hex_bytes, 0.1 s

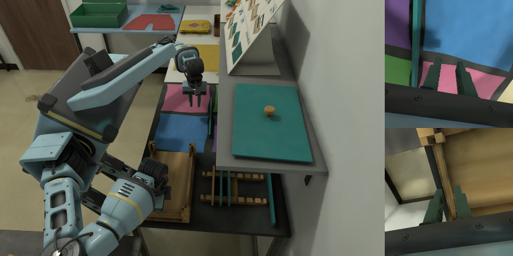R -133 837 465, 0 100 0, 6 0 100, 20. L -7 811 1004, 0 100 1, -100 0 9, 26. Base. Camera 910, -2 70 72, 100 3 0

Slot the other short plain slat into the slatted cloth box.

7C98377957F080276BD1C800800800800800800C3D800800800
